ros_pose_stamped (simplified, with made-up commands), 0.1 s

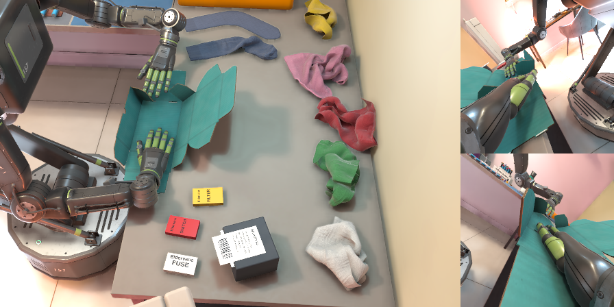R 414 -114 705, -4 46 -89, 2 89 46, 30, tips 56 103 74, 27 144 97, 5 154 102, -17 145 97, -40 123 85. L 375 192 751, -19 -21 -96, 10 97 -24, 28, tips 55 -104 74, 26 -140 101, 4 -154 102, -18 -145 97, -40 -123 85. Base. Camera 699 -933 1853, -3 61 -79, 100 6 0
right_pose: {position: {x: 0.4138, y: -0.1144, z: 0.7049}, orientation: {x: -0.005, y: -0.971, z: -0.237, w: 0.024}}
right_gripper: {position: 0.0302}
right_thumb: {thumb_x: 0.0562, thumb_y: 0.1034, thumb_z: 0.0742}
right_index: {index_x: 0.0267, index_y: 0.1436, index_z: 0.0966}
right_middle: {middle_x: 0.0047, middle_y: 0.1535, middle_z: 0.1022}
right_ring: {ring_x: -0.0173, ring_y: 0.1447, ring_z: 0.0974}
right_little: {little_x: -0.0395, little_y: 0.1229, little_z: 0.0853}
left_pose: {position: {x: 0.3749, y: 0.1915, z: 0.7506}, orientation: {x: -0.060, y: -0.988, z: 0.114, w: 0.089}}
left_gripper: {position: 0.0283}
left_thumb: {thumb_x: 0.0551, thumb_y: -0.1038, thumb_z: 0.0743}
left_index: {index_x: 0.0264, index_y: -0.1404, index_z: 0.1008}
left_middle: {middle_x: 0.0042, middle_y: -0.1538, middle_z: 0.1017}
left_ring: {ring_x: -0.0179, ring_y: -0.1452, ring_z: 0.0972}
left_little: {little_x: -0.0402, little_y: -0.1225, little_z: 0.0853}
base: {forward: 0.0000, left: 0.0000, turn_left: 0.000}

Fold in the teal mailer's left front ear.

right_pose: {position: {x: 0.4089, y: -0.1152, z: 0.6921}, orientation: {x: -0.005, y: -0.977, z: -0.210, w: 0.039}}
right_gripper: {position: 0.0272}
right_thumb: {thumb_x: 0.0592, thumb_y: 0.1023, thumb_z: 0.0742}
right_index: {index_x: 0.0266, index_y: 0.1433, index_z: 0.0970}
right_middle: {middle_x: 0.0057, middle_y: 0.1475, middle_z: 0.1082}
right_ring: {ring_x: -0.0159, ring_y: 0.1338, ring_z: 0.1084}
right_little: {little_x: -0.0395, little_y: 0.1189, little_z: 0.0903}
left_pose: {position: {x: 0.3815, y: 0.1781, z: 0.7501}, orientation: {x: -0.123, y: -0.977, z: 0.104, w: 0.137}}
left_gripper: {position: 0.0295}
left_index: {index_x: 0.0271, index_y: -0.1429, index_z: 0.0972}
left_middle: {middle_x: 0.0032, middle_y: -0.1558, middle_z: 0.0987}
left_ring: {ring_x: -0.0180, ring_y: -0.1451, ring_z: 0.0974}
left_little: {little_x: -0.0405, little_y: -0.1225, little_z: 0.0853}
base: {forward: 0.0001, left: -0.0001, turn_left: 0.000}
